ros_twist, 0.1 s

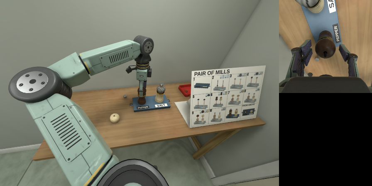R 663 -97 984, 0 0 -100, -96 29 0, 75. Base. Head -9 41. Camera 239 -13 1339, 74 -12 -66, -16 -99 0

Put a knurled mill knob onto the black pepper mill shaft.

twist: {linear: {x: -0.001, y: 0.000, z: 0.021}, angular: {x: 0.00, y: 0.00, z: 0.00}}
gripper: {position: 0.075}
cmd_vel: {linear: {x: 0.000, y: 0.000}, angular: {z: 0.00}}
head: {pan: 0.00, tilt: 0.00}
